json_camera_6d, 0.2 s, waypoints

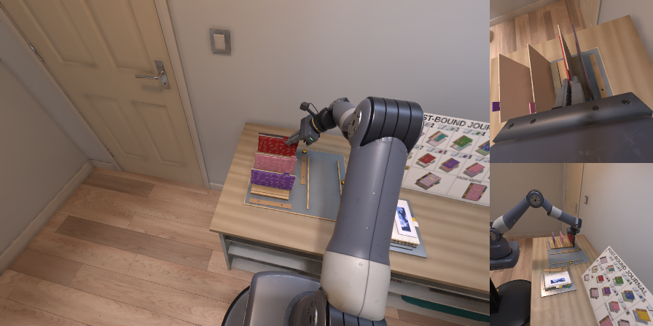R 179 -88 838, -63 38 68, 20 -76 61, 5. Base. Camera 731, 0 -64 -77
{"arm": {"position": [0.179, -0.088, 0.838], "rotation": [-0.749, -0.523, -0.406, 0.202, -0.764, 0.612], "gripper": 0.005}, "base": [0.000, 0.000, 0.000]}

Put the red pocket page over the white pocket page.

{"arm": {"position": [0.182, -0.107, 0.814], "rotation": [-0.749, -0.523, -0.407, 0.200, -0.764, 0.613], "gripper": 0.000}, "base": [0.000, 0.000, 0.000]}
